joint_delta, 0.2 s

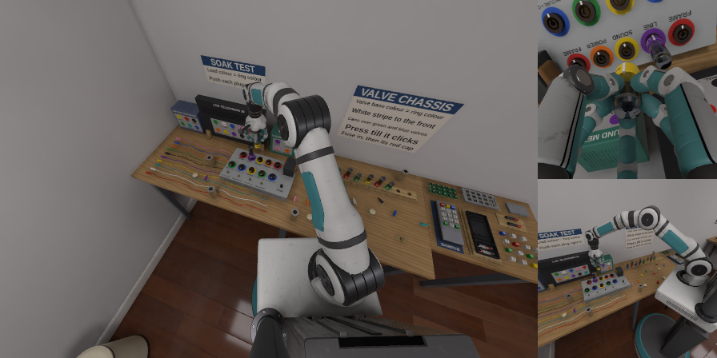R joints -20 50 67 0 64 24, 695 236 238, 0 0 -100, 100 -6 0, 21, tips 0 -19 146, 18 -6 147, 11 15 146, -11 14 146, -17 -6 147. Torso joints 769. Base. Camera 14 187 902, 55 -1 -84, -2 -100 0

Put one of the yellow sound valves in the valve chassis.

R500503499500498500485t500514493i479508487m491483489r512482487l522504487
